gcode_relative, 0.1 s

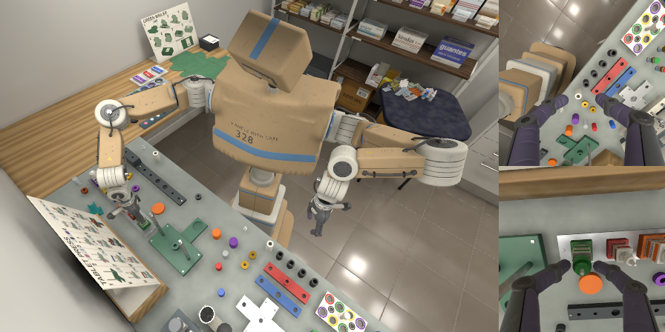R 397 -425 83, -1 0 -100, -44 -90 1, 31, tips 0 -24 145, 0 24 147. L 286 244 301, 1 0 -100, 93 36 1, 37, tips 0 27 146, 0 -27 147. Base. Camera 697 133 1081, -58 -17 -80, -33 94 4

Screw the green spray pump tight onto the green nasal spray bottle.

T1 G91 G1 X0.0 Y0.0 Z0.0 A0.0 B0.0 C0.0 S30.8
T2 G91 G1 X0.0 Y0.0 Z0.0 A0.0 B0.0 C0.0 S37.4
